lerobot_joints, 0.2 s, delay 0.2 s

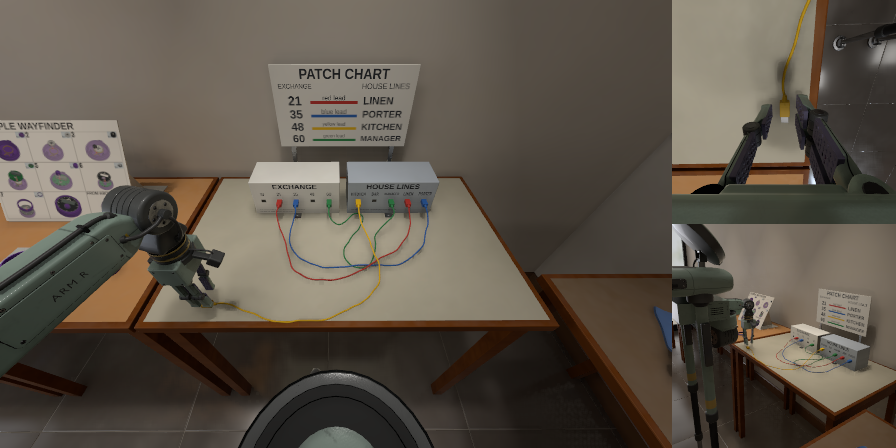R joints -106 101 86 120 -102 -88 -102, 519 295 58, 0 0 -100, -100 3 0, 30. Torso joints 618. Base. Head 0 45. Camera 238 0 551, 71 0 -70, 0 -100 0
{"j1.pos": -106.3, "j2.pos": 100.8, "j3.pos": 85.6, "j4.pos": 119.9, "j5.pos": -101.7, "j6.pos": -88.2, "j7.pos": -102.4, "grip.pos": 25, "t1.pos": 618.2, "forward.pos": 0.0, "left.pos": 0.0, "turn_left.pos": 0.0, "pan.pos": 0.1, "tilt.pos": 44.6}

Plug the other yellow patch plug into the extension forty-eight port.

{"j1.pos": -106.6, "j2.pos": 100.2, "j3.pos": 86.5, "j4.pos": 120.3, "j5.pos": -100.4, "j6.pos": -87.7, "j7.pos": -102.7, "grip.pos": 25, "t1.pos": 618.3, "forward.pos": 0.0, "left.pos": 0.0, "turn_left.pos": 0.0, "pan.pos": 0.1, "tilt.pos": 44.6}
